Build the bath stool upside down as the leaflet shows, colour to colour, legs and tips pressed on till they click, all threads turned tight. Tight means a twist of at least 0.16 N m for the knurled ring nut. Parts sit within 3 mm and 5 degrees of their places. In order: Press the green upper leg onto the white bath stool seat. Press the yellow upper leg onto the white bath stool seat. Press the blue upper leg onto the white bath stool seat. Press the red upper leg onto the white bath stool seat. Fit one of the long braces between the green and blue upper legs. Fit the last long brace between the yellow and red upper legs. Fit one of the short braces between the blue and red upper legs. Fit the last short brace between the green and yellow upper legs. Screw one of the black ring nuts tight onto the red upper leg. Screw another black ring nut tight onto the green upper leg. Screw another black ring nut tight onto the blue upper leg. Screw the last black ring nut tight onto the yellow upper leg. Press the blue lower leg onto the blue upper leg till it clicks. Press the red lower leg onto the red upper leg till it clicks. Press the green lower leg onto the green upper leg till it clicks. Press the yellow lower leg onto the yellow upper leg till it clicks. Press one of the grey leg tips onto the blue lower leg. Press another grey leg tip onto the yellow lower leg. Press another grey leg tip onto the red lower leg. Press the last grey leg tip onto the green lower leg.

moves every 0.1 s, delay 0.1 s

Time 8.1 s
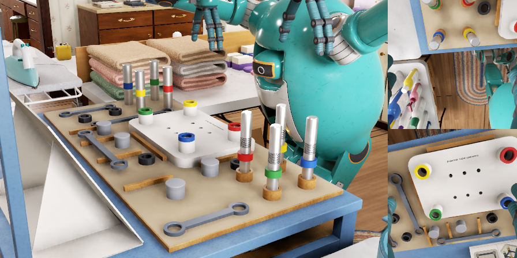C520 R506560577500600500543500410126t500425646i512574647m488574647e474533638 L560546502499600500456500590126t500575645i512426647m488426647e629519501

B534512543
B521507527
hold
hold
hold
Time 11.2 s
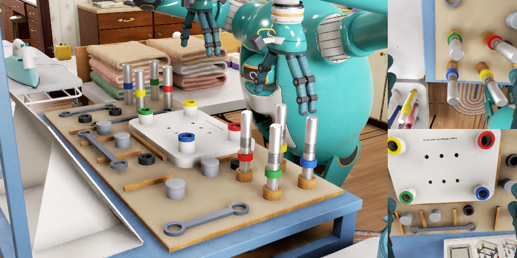C520 R503560563500600500551500414126t500425646i512574647m488574647e466533620 L544569483499600502448498586126t500575645i512426647m488426647e617530485

L496502500499500500500
hold
hold
hold
hold
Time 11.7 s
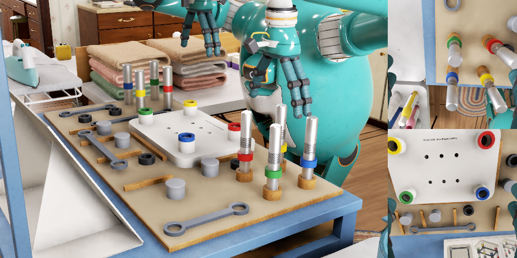C520 R503560563500600500551500414126t500425646i512574647m488574647e466533621 L542571483500600500448500586126t500575645i512426647m488426647e615529484

R492499511t500508500i500492500m500492500e494492516 L499506502499493499500t500492500i500509500m500509500
R482499523t500512500i500488500m500488500e489483534 L498512504497486498500t500488500i500512500m500512500
R472499536t500511500i500489500m500489500e487477552 L498516504496483497500t500489500i500511500m500511500
R467498544t500509499i500490499m500490499e490473564 L499515502497484497500t500491500i500511500m500511500
R464498548t500507500i500489500m500489500e495477568 L500510501498491499500t500493500i500511500m500511500
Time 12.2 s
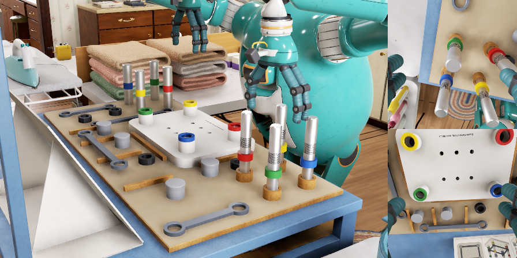C520 R494560575499600500550500414107t500437646i512561647m488561647e462526634 L542576484503600497432505573108t500563646i512438647m488438647e614530484

R463499548t500506500i500489500m500489500e497491563 L500503500499497500500t500494500i500511500m500511500
R463499548501500500500t500506500i500488500m500488500e497505555 L500501500t500494500i500511500m500511500
R462500548t500507500i500489500m500489500e499511552 L500501500t500494500i500511500m500511500
R462495548t500507500i500489500m500489500e505506553 Lt500493500i500511500m500511500
R463498548t500508500i500490500m500490500e508507550 Lt500492500i500511500m500511500
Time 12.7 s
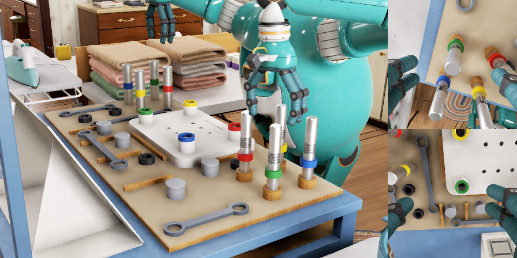C520 R473559601500600500550500414080t500447646i512545647m488545647e459523668 L542577484504600496428506570082t500553646i512455647m488455647e613531484

R463499548t500508500i500495500m500495500e511508548 Lt500491500i500511500m500511500
R463498547t500509500i500496500m500496500 Lt500491500i500505500m500505500
R462499548t500509500 Lt500491500i500505500m500505500
R463497547t500502499i500495499m500495499 Lt500491500
R465498545t500515497i500486497m500486497 Lt500497499i500505499m500505499
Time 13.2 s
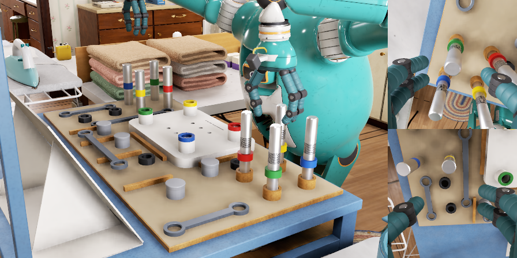C520 R452558627500600499550499414060t500460646i512537647m488537647e465527693 L542578484504600496429506570058t500540646i512466647m488466647e613530484

R469500540t500504500i500497500m500497500 Lt500483496i500515497m500515497
R478505528t500501501i500504501m500504501 Lt500497499i500502499m500502499
R488509515t500496501 Lt500484497i500508498m500508498
R495507506 Lt500504501i500493501m500493501
hold
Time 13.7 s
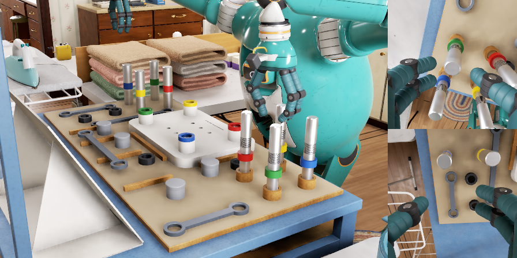C520 R440560643500600500550500414054t500463646i512535647m488535647e471530704 L542577484504600496429506570034t500526644i512475645m488475645e613530484

Lt500507502
Lt500503501
L500502500
L501513502
L502526503
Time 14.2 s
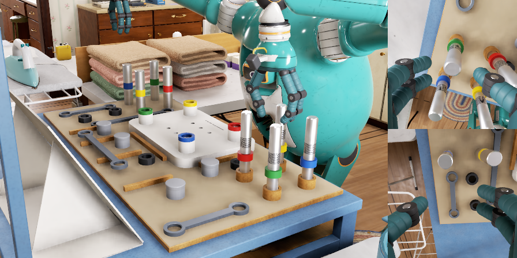C520 R440560643500600500550500414056t500463645i512536647m488536647e471530705 L542580484504600496428506570047t500533645i512469646m488469646e613531484

L502532501
L502530499
L501518499
hold
L500500500
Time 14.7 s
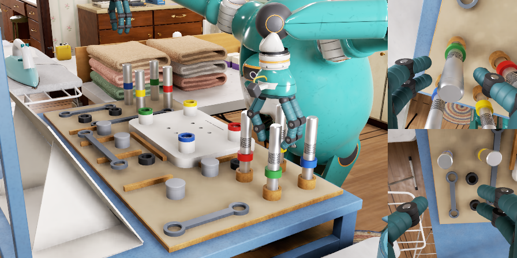C520 R440560643500600500550500414056t500463645i512536647m488536647e471530705 L543591485504600496428506570047t500533645i512469646m488469646e615532483

hold
Lt500496500i500504500m500504500
L499500501t500488500i500511500m500511500
L498500502t500488500i500511500m500511500
Lt500488500i500511500m500511500
L499499501t500495500i500504500m500504500
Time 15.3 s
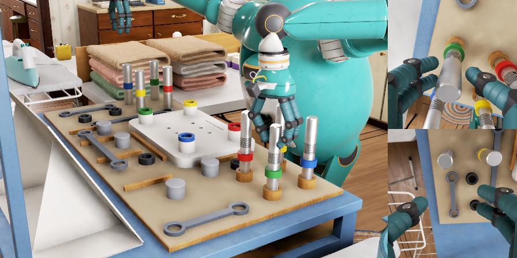C520 R440560643500600500550500414056t500463645i512536647m488536647e471530705 L542591485504600496428506570027t500522646i512478646m488478646e614533483

Lt500490496i500507498m500507498
L500498500t500476489i500518493m500518493
L500487500t500472485i500521491m500523490
L498475501t500475487
L490475504m500524490
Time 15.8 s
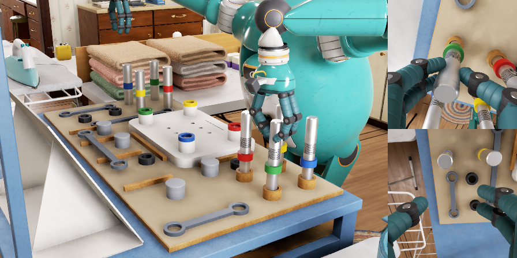C520 R440560643500600500550500414056t500463645i512536647m488536647e471530705 L542586485504600496428506570014t500514644i512485645m488482646e614532483

L479481508t500474486i500520491m500525489
L463488515t500471483i500523490m500528487e460497495
L450492521t500468480i500525488m500531485
L444494524500500500500t500466478i500526487m500532484
L443495526
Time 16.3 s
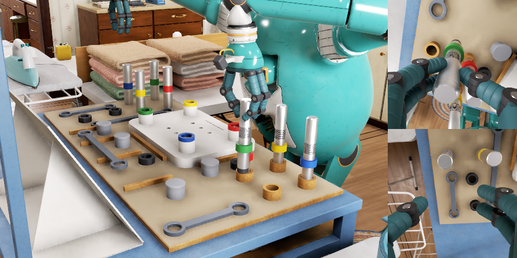C520 R440560643500600500550500414056t500463645i512536647m488536647e471530705 L524579492504600496429506570013t500514644i512486645m488482646e598531481

L445495529
L447494532
L449494536e446495520
Re501497500 L452493539
L456493544
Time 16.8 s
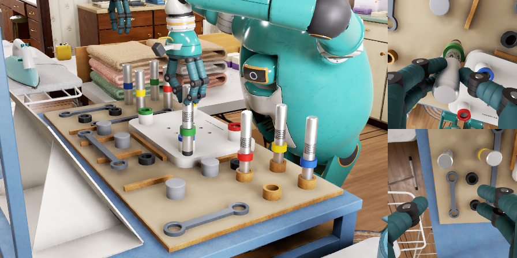C520 R440560643500600500550500414056t500463645i512536647m488536647e471530705 L492575512505600496429506570013t500514644i512486645m488482646e559530490

L460493547
L466494550
L469492554
L475493556
L480493558t500467479
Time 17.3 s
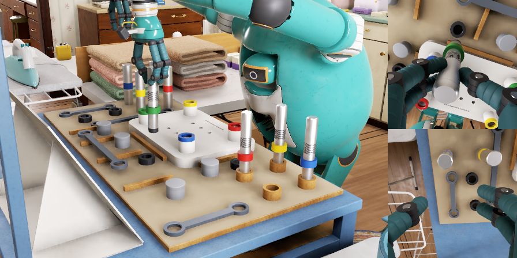C520 R440560643500600500550500414056t500463645i512536647m488536647e472529705 L474572537505600496429506570013t500514644i512486645m488482646e539528505

L484493560
L488493561
L491493562
L493493561
L494495554
